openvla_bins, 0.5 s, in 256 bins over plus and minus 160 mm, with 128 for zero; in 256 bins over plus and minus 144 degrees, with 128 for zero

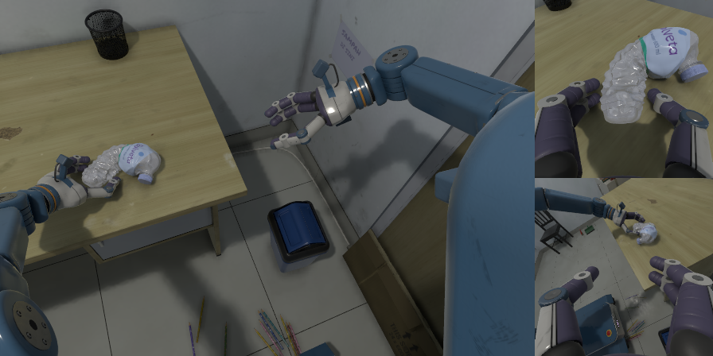R 17 -92 679, -89 37 25, -6 -65 76, 71, tips 0 -44 146, 12 43 146, -12 43 146. L -387 -12 831, 23 -33 91, 89 46 -6, 66, tips 0 42 145, 12 -41 146, -12 -41 146. Camera 1500, 9 -53 -85

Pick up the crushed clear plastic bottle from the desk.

128 128 128 128 128 128 144 128 128 128 128 128 128 128 128 128 128 128 128 128 128 128 105 128 121 127 128 135 128 128 135 128
